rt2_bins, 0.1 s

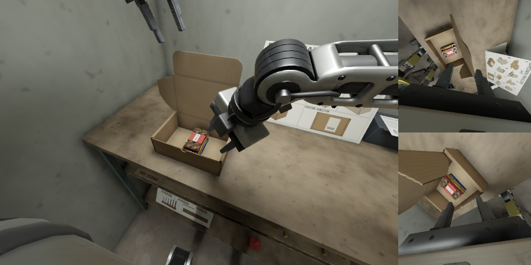R 370 60 146, 22 35 -91, -58 -70 -41, 52. L 488 224 340, 15 -30 -94, 78 -54 30, 50. Base. Head 19 45. Camera 117 26 414, 67 23 -70, 32 -95 0

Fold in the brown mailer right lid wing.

0 131 113 131 148 142 110 133 133 124 125 122 147 152 140 128 128 128 128 128
